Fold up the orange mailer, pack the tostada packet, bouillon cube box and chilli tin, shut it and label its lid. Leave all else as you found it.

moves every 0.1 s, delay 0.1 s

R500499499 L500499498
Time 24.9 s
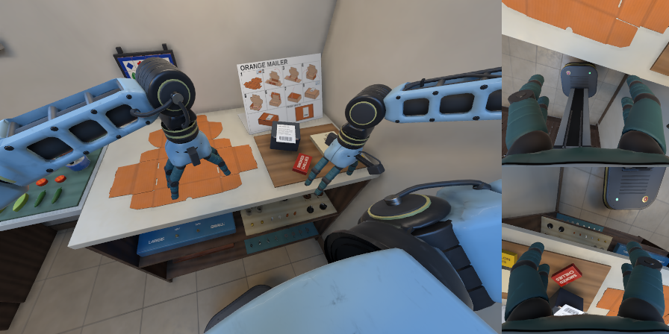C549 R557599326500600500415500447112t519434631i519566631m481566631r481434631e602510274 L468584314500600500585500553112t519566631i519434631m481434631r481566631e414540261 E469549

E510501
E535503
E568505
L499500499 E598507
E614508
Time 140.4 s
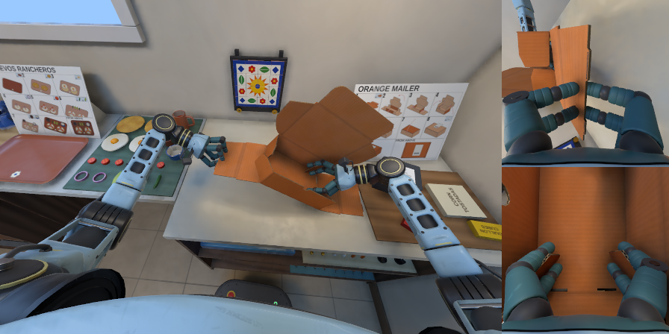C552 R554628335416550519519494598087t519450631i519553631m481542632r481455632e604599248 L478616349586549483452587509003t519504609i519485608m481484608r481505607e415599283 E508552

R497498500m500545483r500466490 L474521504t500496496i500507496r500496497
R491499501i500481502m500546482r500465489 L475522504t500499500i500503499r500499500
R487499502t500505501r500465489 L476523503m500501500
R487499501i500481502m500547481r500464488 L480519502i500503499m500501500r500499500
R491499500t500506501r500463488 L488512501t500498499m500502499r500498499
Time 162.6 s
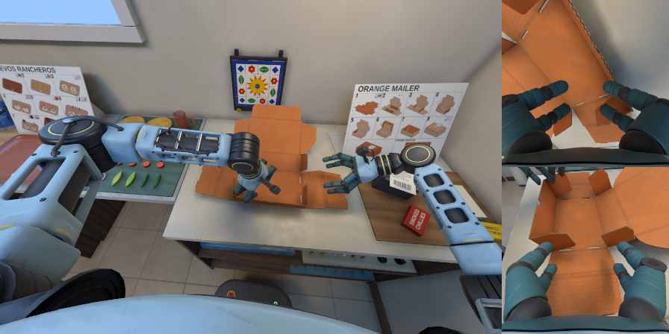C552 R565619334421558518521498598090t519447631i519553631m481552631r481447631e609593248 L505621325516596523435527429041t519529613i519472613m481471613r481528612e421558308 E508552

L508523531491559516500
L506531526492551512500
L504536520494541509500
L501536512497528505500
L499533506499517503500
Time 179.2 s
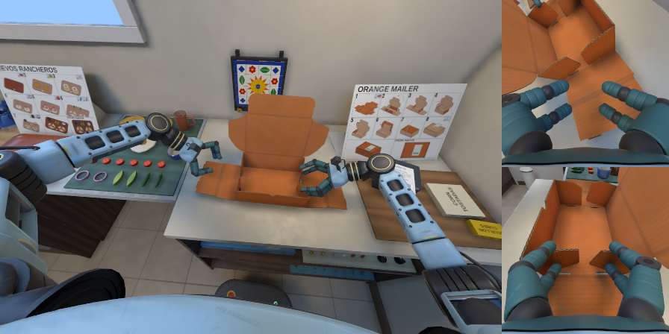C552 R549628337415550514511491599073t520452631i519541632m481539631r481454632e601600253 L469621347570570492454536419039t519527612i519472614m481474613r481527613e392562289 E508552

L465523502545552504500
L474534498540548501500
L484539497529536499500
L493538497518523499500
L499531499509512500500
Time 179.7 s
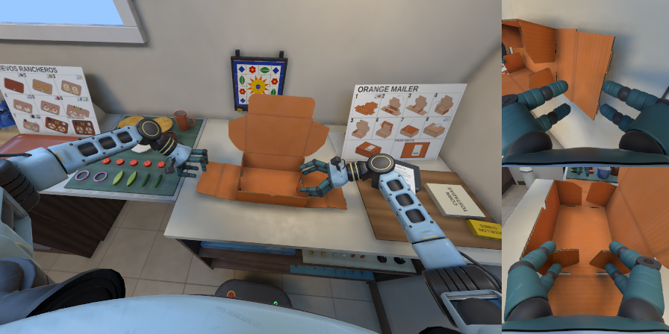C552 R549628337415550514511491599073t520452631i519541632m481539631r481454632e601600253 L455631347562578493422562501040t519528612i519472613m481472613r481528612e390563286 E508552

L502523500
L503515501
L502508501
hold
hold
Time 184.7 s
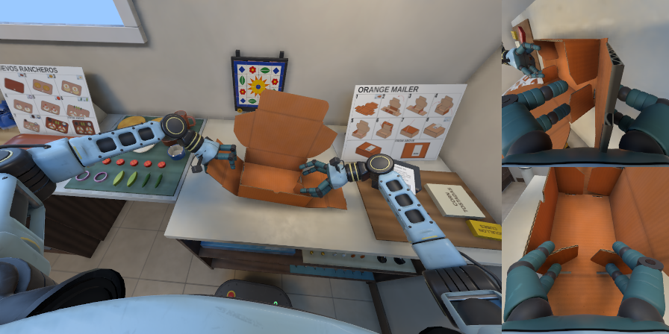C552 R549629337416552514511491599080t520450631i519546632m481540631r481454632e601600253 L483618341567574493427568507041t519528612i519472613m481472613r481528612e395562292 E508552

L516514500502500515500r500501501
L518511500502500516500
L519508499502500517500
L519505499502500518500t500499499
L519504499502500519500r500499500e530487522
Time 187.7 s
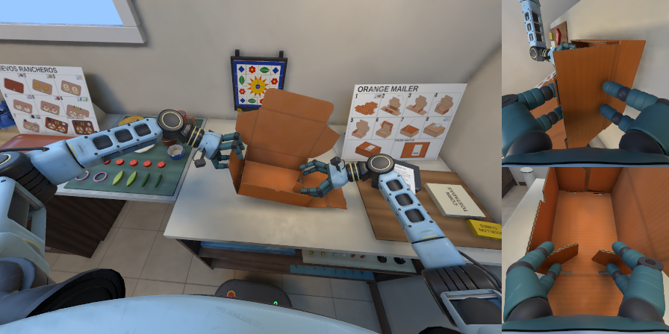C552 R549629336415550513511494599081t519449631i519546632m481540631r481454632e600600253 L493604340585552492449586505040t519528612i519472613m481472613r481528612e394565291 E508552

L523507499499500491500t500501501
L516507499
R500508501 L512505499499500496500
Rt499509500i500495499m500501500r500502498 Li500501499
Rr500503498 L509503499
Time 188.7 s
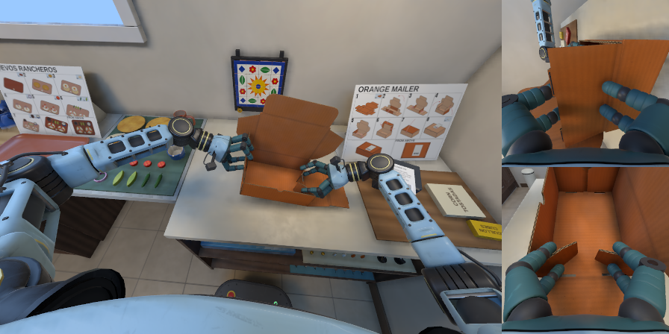C552 R549630336415551512512497599079t519452630i519546631m481543631r481459630e601600254 L500605340590544491456590504041t519527612i519471613m481471613r481528612e398569292 E508552

Rt500508500i500494499m500499500r500501498
hold
Lt500503503i500502498m500501499
Lr500502502
Rt499497501i500504501m500507501r500490502
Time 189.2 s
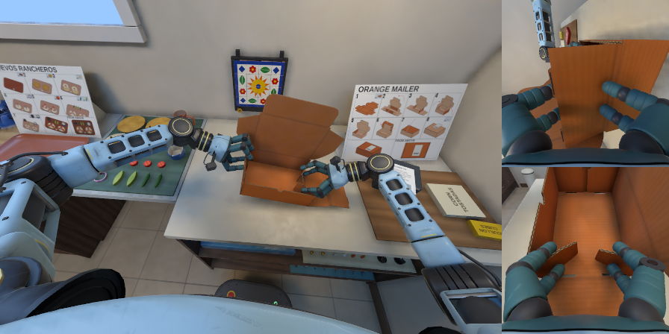C552 R549630336415551512512497599076t519453630i519546631m481543630r481460630e601600253 L500605340590544492456590504040t519528612i519471613m481471613r481528612e398569292 E508552

Lr500502502
L506504500
Rt499508499i500494499m500499500r500500498 L501508503500500499500i500501499
L498513505500499500500m500499501
L495518505500499501500
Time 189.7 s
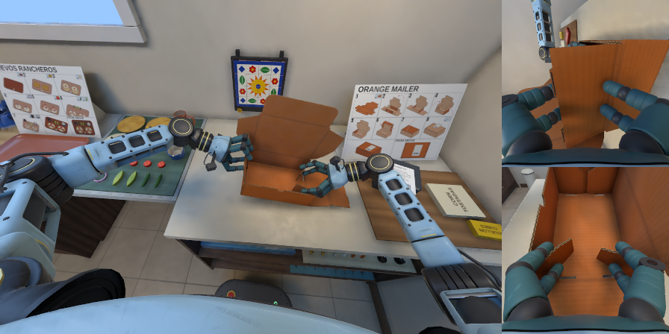C552 R549630336415551512512497599084t519449631i519550631m481545631r481458632e601600254 L499606340590544491457590504041t519529613i519472612m481472612r481529613e398569292 E508552

L493522504500499502500
Rt500495502i500503501m500508501r500488502 L493523502501500503500t500501501e500504498
L492523501501500503500i500500501r500499499e500502499
L492520500501500504500t500498499
L491517501501500506500t500499498i500499501r500498499
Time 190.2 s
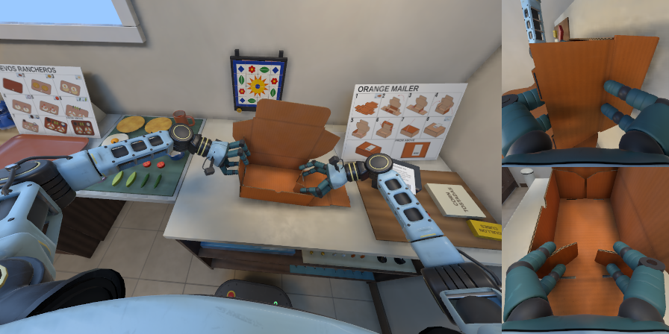C552 R548630336415552512512498599081t520450631i519548631m481542631r481460631e600600253 L496614341588546492454589504041t519530614i519473612m481471613r481530614e397571291 E508552

L490511501501500507500t500499498r500499499
L486506502501500508500
L481506502500500508500
L476508502500500508500
L472510502500500507500
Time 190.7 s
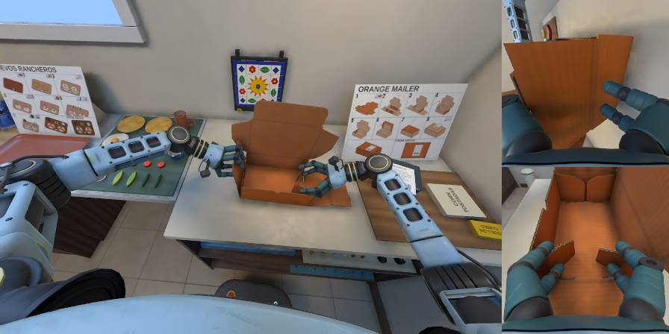C552 R548630336415552512512498599086t520448631i519550632m481542631r481458632e600600253 L491618342584554493446584505040t519528612i519472612m481471613r481528613e396569290 E508552

L470510503501500507500
L469511503501500508500
L469511503501500509500
L469507503501500509500e492490494
Rt498509498i500492498m500500499r500500497 L471502503501500509500
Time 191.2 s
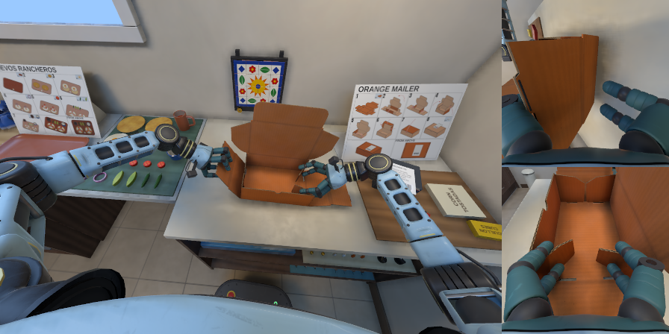C552 R548630336415551511512498599086t520448631i519550632m481542631r481458632e600600253 L478623343578562493438578505040t519528612i519472613m481471613r481528613e393567287 E508552

L476496502501500509500
L483493501500500507500
Rt499497501i500503501m500509501r500489502 L491494501500500505500
hold
hold
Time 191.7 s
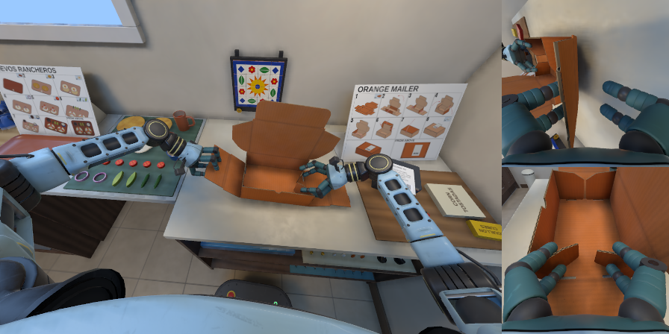C552 R549630336415551512512498599075t519454630i519546630m481540630r481462629e600600253 L469623343571570494430572506040t519528612i519472613m481471613r481528613e389563285 E508552

hold
Rt499509499i500492498m500500499r500500497
hold
hold
Rt499497501i500503501m500509501r500488501
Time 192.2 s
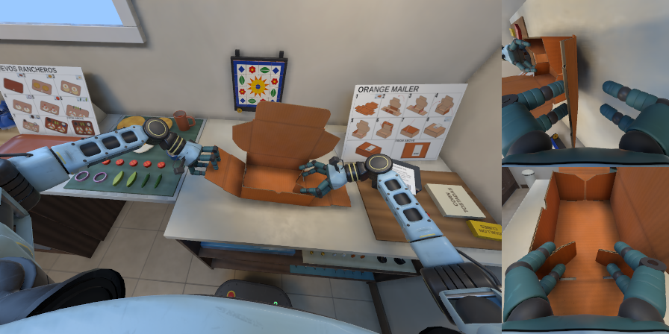C552 R549630336415551512512498599078t519453630i519547630m481541630r481462630e600600253 L468622344570571494429571506040t519528612i519472613m481471613r481528613e390563285 E508552

L501499498
hold
hold
Rt499509499i500492498m500500499r500500497
hold
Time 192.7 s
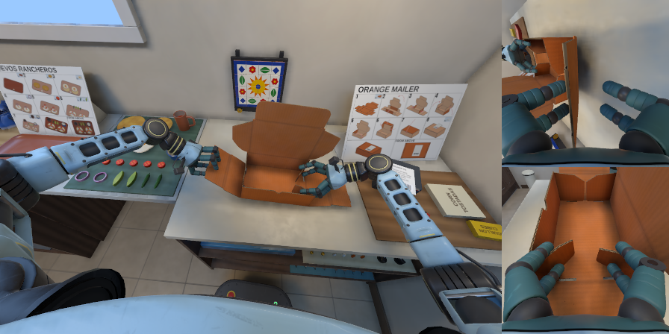C552 R548630336415551512512498599086t519448631i519550631m481543631r481458631e600600253 L468622343570571494429571506040t519528612i519472613m481471613r481528613e390563285 E508552

hold
Rt500497501i500503501m500509501r500489502
hold
hold
hold
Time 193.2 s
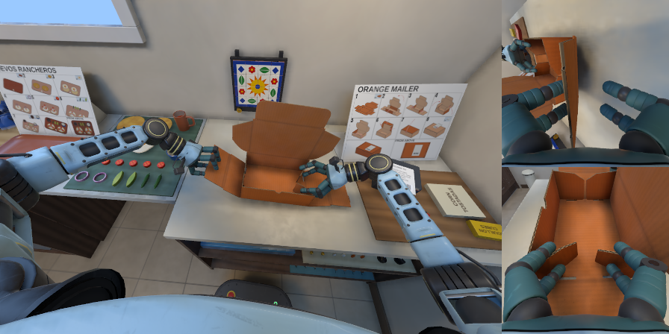C552 R548630336415551512512498599080t519452630i519548630m481541630r481461629e600600253 L468622343570571494429571506040t519528612i519472613m481471613r481528613e389563285 E508552

Rt499509499i500492498m500500499r500500497
hold
hold
Rt499496501i500503501m500509501r500489502
hold
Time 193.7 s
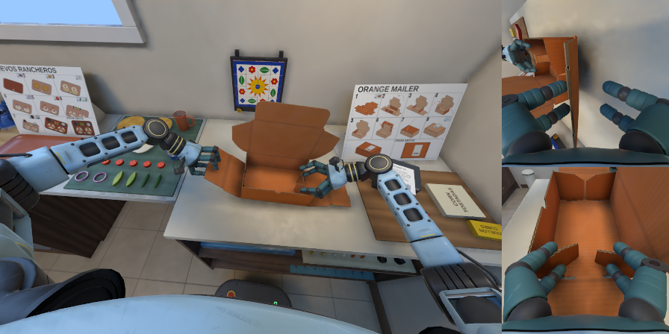C552 R549630336415551512512498599076t520454630i519546630m481541630r481462628e600600253 L468622343570571494429571506040t519528612i519472613m481471613r481528613e389563285 E508552

L501497499
R501505500502500501500 L506489499
R502504500505500501500t499509499i500492498m500500499r500501497 L511480498
R502504501507500501500 L516474498500500499500
R502503501508500500500 L520473498500500497500
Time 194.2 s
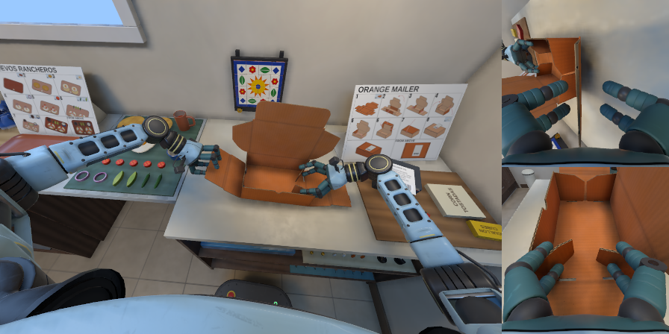C552 R548630336415551512512497599087t520448630i519551631m481543631r481458631e600600253 L469620343570571494429571506040t519528612i519472613m481471613r481528613e390562285 E508552

Rt499497501i500503501m500510501r500489502 L525473497499500495500
R500503500 L530473497499500493500
L534475497499500490500
L538478496499500489500e508502509
L542482496499500488500e510505510
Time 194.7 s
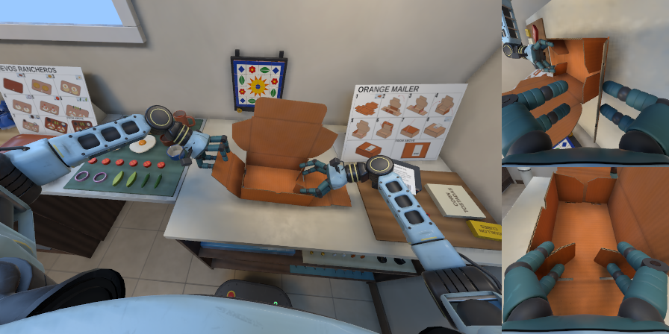C552 R548630336415550515512491599088t520449630i519553630m481542631r481458631e600601252 L479608342575566494434575505040t519528612i519472613m481471613r481528613e391561287 E508552

L543486496499500488500e512505512
L541492496499500489500
L537497496499500491500
R502506499500500501500 L531501497499499491500
R502507498498500501500 L526503497500499491500
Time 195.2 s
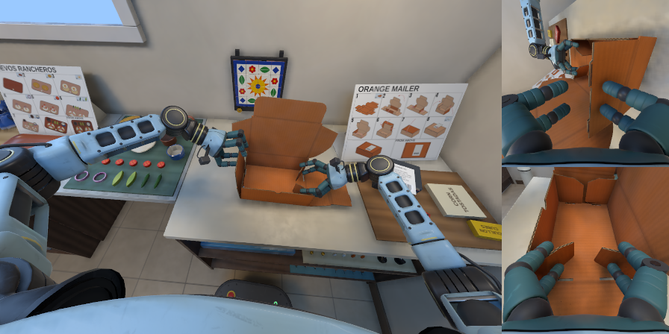C552 R548629336415550515512491599089t520448630i519554630m481543631r481458631e600601252 L494603341584555493446584504040t519528612i519472613m481471613r481528613e396563292 E508552

R501507498496499501500 L522506498500500491500
R501507498495499501500 L519508498500500491500
hold
hold
L505502500t500501501
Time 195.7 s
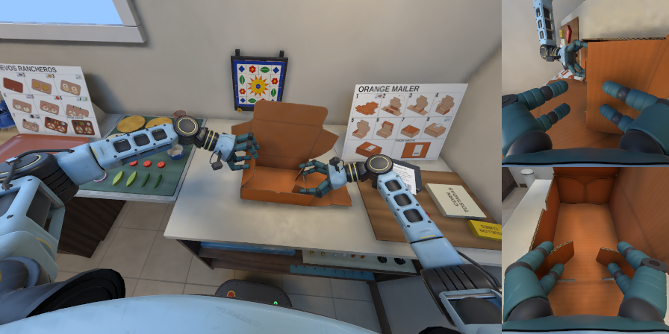C552 R548630336414550513512495599087t520448630i519552631m481543631r481458631e600600253 L504604340589544492456590504040t519528612i519472613m481471613r481528612e399569293 E508552

Lr500501501
L503501500
hold
hold
L500510500
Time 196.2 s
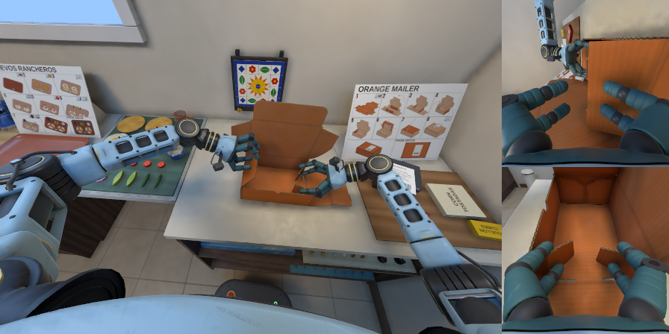C552 R548630336414550513512495599088t520448630i519552631m481544631r481458631e600600253 L505605340590542493458591504041t519528613i519472613m481471613r481528613e400570293 E508552

L496518500
L491524501
L486524501
L484522501
L484522501r500502501
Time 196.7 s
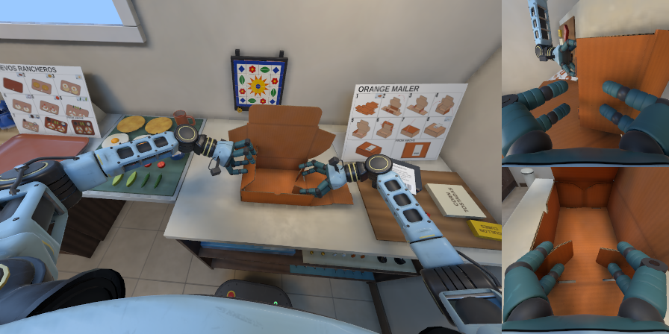C552 R548630336415551513512495599088t520448630i519552631m481544631r481458631e600600253 L502611340590542493458591504040t519528613i519472613m481471613r481528612e399572292 E508552

L485524501t500502501e498506495
L487527501500500502500e500505497
L494527500500500510500r500502501e503497504
L501524499501500520500t500500499r500501500
L506519499502500533500t500499499m500501499r500500499
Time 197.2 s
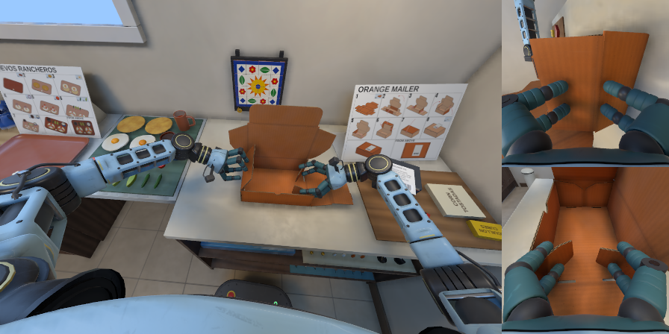C552 R548630336415551512512495599088t520448630i519552631m481544631r481458631e600600253 L495621341589545493456590504042t519529613i519472613m481471613r481529613e398574290 E508552

L509515499504500543500r500499499
L509513500505500551500
L507513501506500555500m500499501e551454541
L504512503506499552500e560460538
L502513503506499547500m500498502e563470531
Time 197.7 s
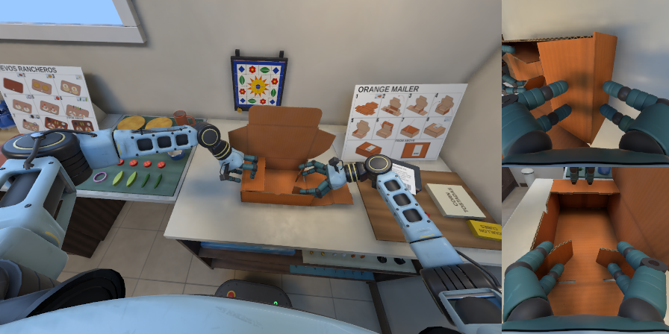C552 R548630336415551512512496599088t520448630i519552631m481544631r481458631e600600253 L497629340553585494416553507041t519528613i519472613m481473611r481528612e408562302 E508552

L500517503505499539500m500498502e560482523
L500522502504499532500
R503504500 L500527502503500522500
R503503500 L500528501t500497497r500497497
L499522500t500491497r500491497
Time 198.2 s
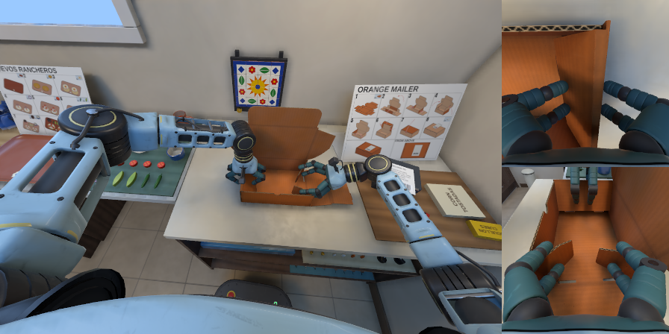C552 R548630336415551512512496599087t520448630i519551631m481543632r481458631e599600253 L496638341503600499400503508040t519528612i519472612m481471613r481528612e429555311 E508552

R502503500 L499514500t500491497r500491497
L498507500t500491499r500490499
L498504500t500499499i500501500m500501500r500499499
L498502500t500495496i500512494m500512495r500492494
L498500500t500491492i500522487m500522488r500485488
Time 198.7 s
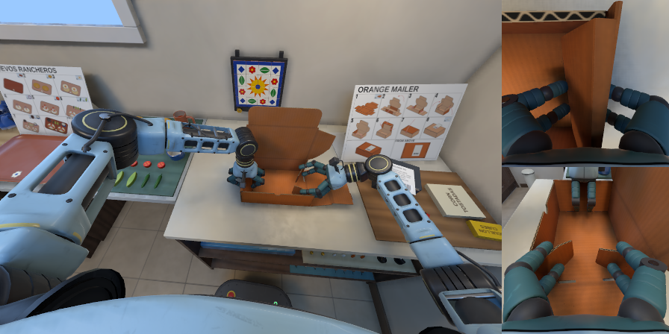C552 R548630336414550512512496599087t520448630i519551631m481543632r481458631e600600253 L495642341500600500400500509031t519519609i519472612m481471613r481520609e432557311 E508552

L497499500t500487489i500526482m500526482r500480483
L497498500t500490493i500517489m500517490r500484488
Rt499511499i500490499m500498499r500501497 L497498499t500486492i500511492m500510491r500482490
L497497499t500490495i500507496m500505496r500485494
L496497500t500492496i500505496m500504496r500487495
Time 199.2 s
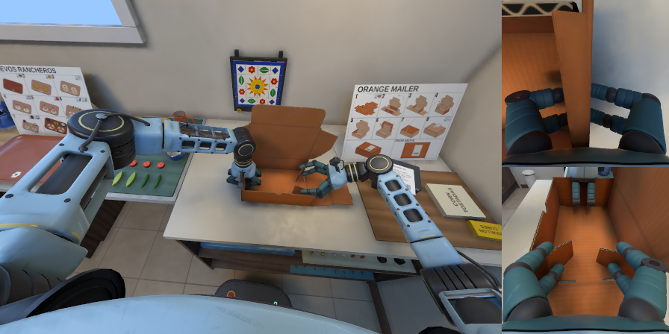C552 R548630336414550512511496599083t520450630i519550630m481543631r481460630e599600253 L493642341500600500400500508003t519508605i519489603m481490604r481509603e430557310 E508552

Rt499498502i500501502m500508501r500489502 Lt500495498i500505497m500503498r500491496
L498498499t500498498i500503498m500501498r500494497
L498498499500500500500t500500499i500501499m500499499r500496498
Rt499503501i500496500m500503500r500494500 Lt500501500i500499500m500498500r500498499
Rt499511499i500490498m500498498r500501497 Lt500502501i500499500m500498500r500499500
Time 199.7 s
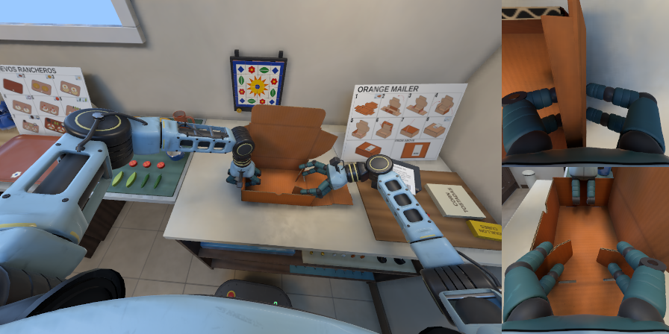C552 R548630336414550512512496599089t520447631i519552631m481544632r481458631e599600253 L493642341500600500400500508005t519507606i519486605m481486605r481507605e429557310 E508552

Lt500502502i500501500
Lt500500501i500501500m500499500
Rt499497501i500502501m500508501r500489502 Lt500499499m500501500
Li500502499m500501500
Lt500497499i500504499m500503500r500496499
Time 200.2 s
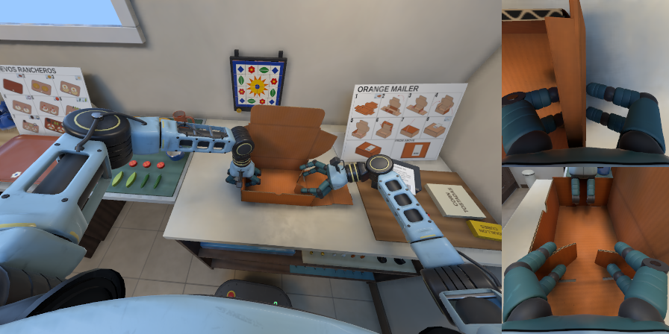C552 R548630336414550512512496599083t519451630i519550630m481542630r481460630e599600252 L492642341500600500400500508008t519508607i519484607m481484606r481508606e429557310 E508552

Rt499503501i500497501m500503500r500493500
Rt499510499i500490499m500498499r500501497 Lr500497499
R500500500 Lt500499500
hold
Rt499497502i500502501m500508501r500488502
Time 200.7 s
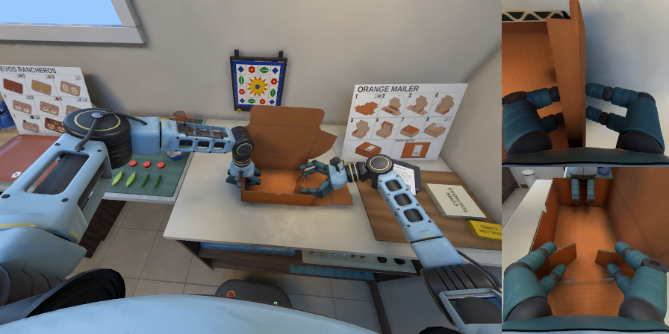C552 R548630336414550512512496599078t519453629i519548630m481542630r481462629e599600252 L492642341500600500400500508006t519506607i519484607m481485607r481507607e429557310 E508552

hold
Lr500497498
Li500501499m500499500r500499499
R500502499t500511499i500490499m500499499r500501497 Lt500501501
R500503499 L500501500i500499500m500498501r500501500
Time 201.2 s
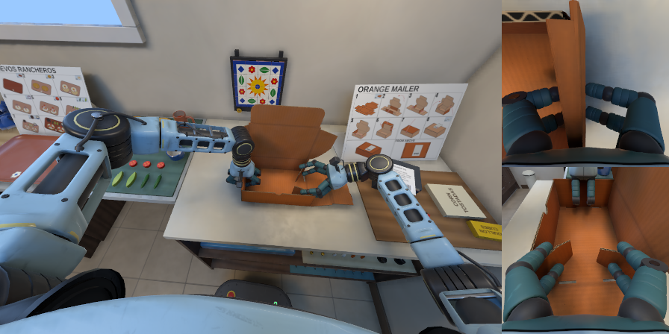C552 R548630335414550512512496599089t519447631i519552630m481544632r481457631e600600252 L492641341500600500400500508006t519506607i519484607m481484607r481507607e429557310 E508552

R499504499 Lm500498501r500501501
Rt500497501i500502501m500507500r500489502 Lt500501501i500499501m500498501
Lm500498501
hold
hold
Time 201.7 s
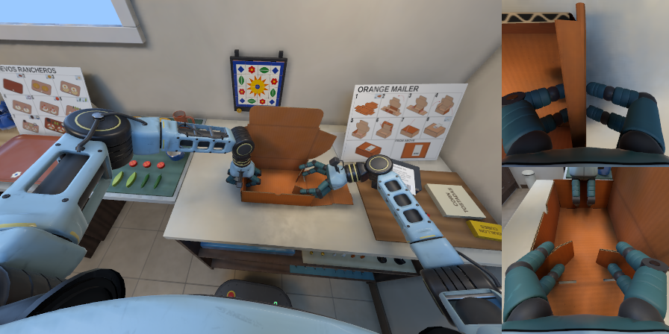C552 R548630335414550512512496599087t520448631i519551630m481544631r481458631e600600252 L492642341500600500400500508010t519508608i519482609m481481608r481509608e429557310 E508552

Rt499510499i500490499m500498499r500501497
R501503500
hold
Rt499497501i500501501m500507501r500489502 L499499500
L498499500
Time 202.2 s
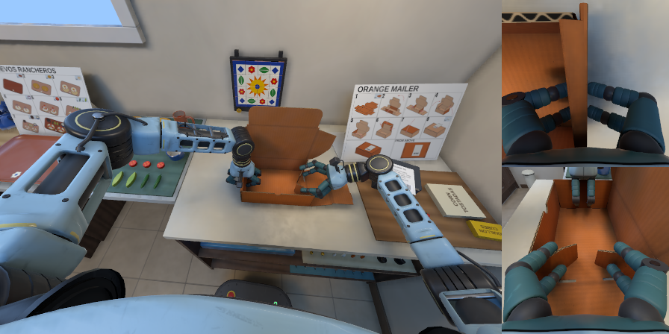C552 R548630336414550512512496599077t519454630i519547630m481542630r481463628e599600252 L492642341500600500400500508011t519508609i519481609m481481608r481509609e429557310 E508552

hold
L498500500
Rt499510499i500491499m500499499r500500497 Lt500504501i500508500m500507501r500504501
Li500509500r500504501
Li500510498m500507500
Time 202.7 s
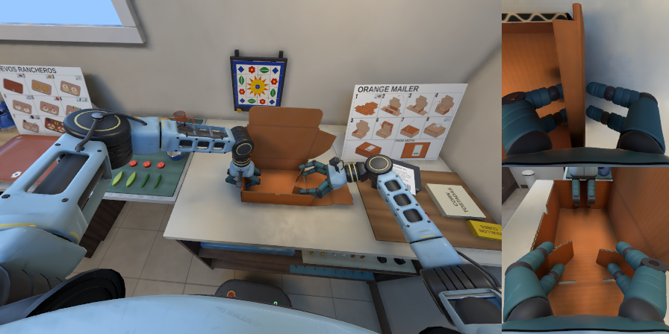C552 R548630336414550512512496599082t519451630i519549630m481543631r481460630e599600253 L492642341500600500400500508011t519510609i519483610m481483609r481510609e429557310 E508552

Rt499497501i500502501m500508501r500488502 Li500508497m500505499
Li500507497m500504499
R499499499500500500500 L499500499m500504499
Li500506497
R501500500 L498500500i500506496
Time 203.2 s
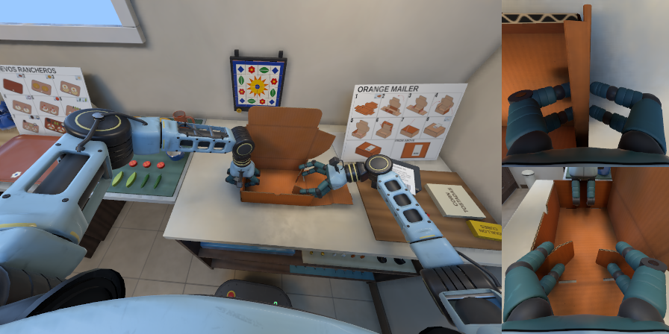C552 R548630336414550512512496599086t519448631i519550631m481543631r481459632e599600252 L493642341500600500400500508009t519512610i519488611m481488610r481512609e429557310 E508552

hold
Li500505496
L497501500i500505495m500502498
L498504500
L499506500
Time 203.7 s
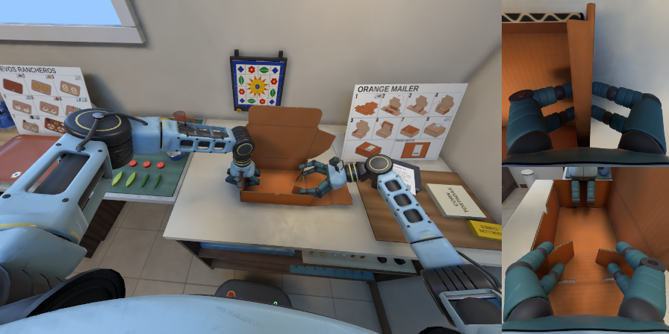C552 R548630336414550512512496599086t519448631i519550631m481543632r481459632e599600252 L493642341500600500400500508008t519512610i519489610m481489609r481512609e429557310 E508552

hold
Li500504497
Li500503498m500501500
R499500500500500500500 L499500500
Lt500500499i500502498m500500501
Li500502499
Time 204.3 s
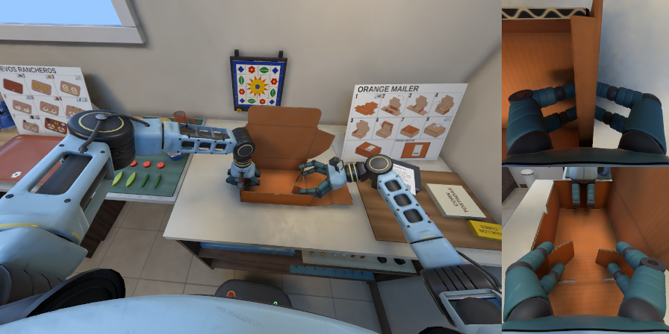C552 R548630336415550513512496599086t519448631i519550631m481543632r481459632e599600252 L493643341500600500400500508007t519512610i519490608m481489608r481513609e430558310 E508552

Lt500499499m500499500r500499499
R500500499 Li500501500
L499500499
R501501499 L499504499
R502502500t499510498i500491498m500498498r500500496 L499510499i500501500
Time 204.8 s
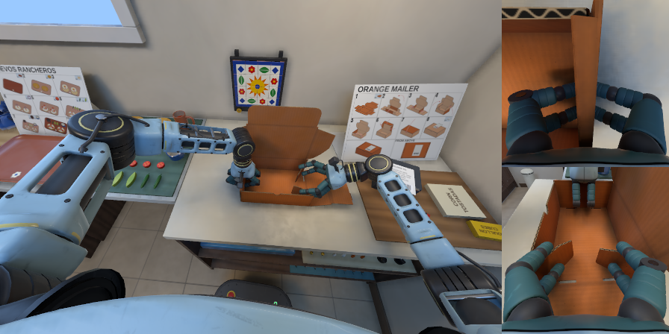C552 R548630335415551513512496599087t519448631i519551631m481544632r481458632e599600252 L493643341500600500400500508007t519512609i519489608m481488609r481512609e430558310 E508552

R502502500500500501500 L499514499r500499500
Rt499500501i500500501m500506500r500491500 L499514499i500500501m500500501
L498513499
L498514499
L499514499t500500501
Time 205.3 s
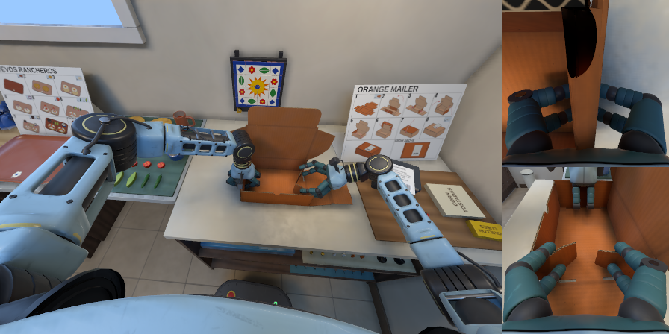C552 R548630336415550513512496599084t519450631i519550631m481543631r481460631e599601253 L493645342500600500400500508007t519512609i519489609m481488609r481512609e430559311 E508552

L499514499
Rt499509498i500491498m500498499r500500497
hold
R501502501t499506499i500494499m500501499r500497498
Rt500497502i500502501m500506501r500488502
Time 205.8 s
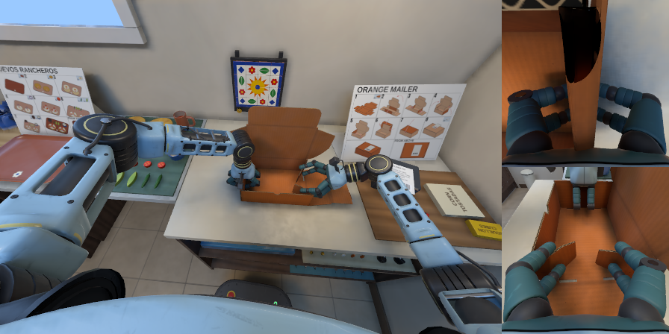C552 R548630337415550513512496599079t519453630i519548630m481543631r481462630e599601254 L493645342501600500400501508008t519512610i519488609m481488609r481512609e430560311 E508552

Lt500500499i500500501
hold
hold
Lm500500499
Rt499509498i500491498m500497498r500500496
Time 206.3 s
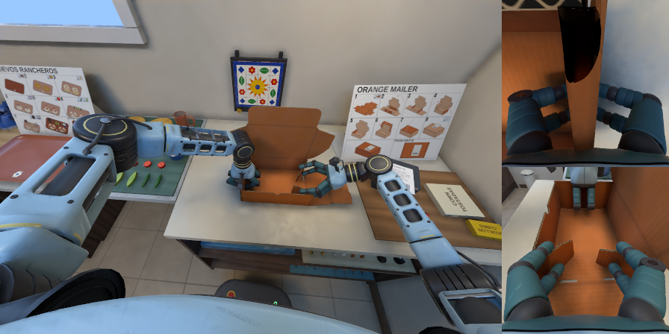C552 R548630336414550513512496599086t520448632i519551631m481545632r481458632e599601254 L493645342501600500400501508008t519512609i519488609m481488610r481512609e430560311 E508552

hold
Rt499501500i500500501m500505500r500491500 L499512499
L499510499t500495500m500505500
hold
Lt500500499i500501499m500501500
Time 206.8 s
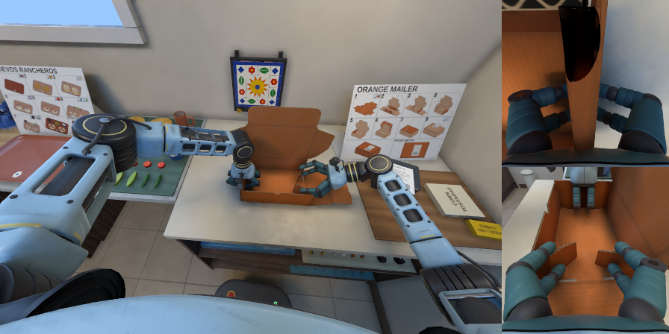C552 R548630336414550513512496599081t519452630i519549631m481543631r481461630e599601254 L493645342501600500400501508008t519512609i519488610m481488609r481512609e430560311 E508552

Lt500496495i500510493m500508493r500491494
Lt500491491i500517486m500515486r500484487
Lt500487488i500520481m500519481r500480481
Lt500488489m500518482r500481482
L499511499t500489490
L499513499
L499514499
L499515499
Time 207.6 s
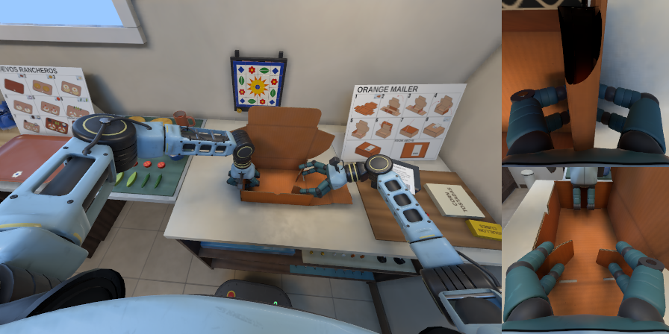C552 R548630336414550513512496599086t519448631i519551632m481545632r481458632e599600253 L493645342501600500400501508003t519509607i519491608m481491608r481510608e430560311 E508552

Rt499509498i500491497m500497498r500500496 L499516499
hold
Rt499504500i500497500m500504500r500495499
Rt499496501i500502501m500506500r500488502
hold
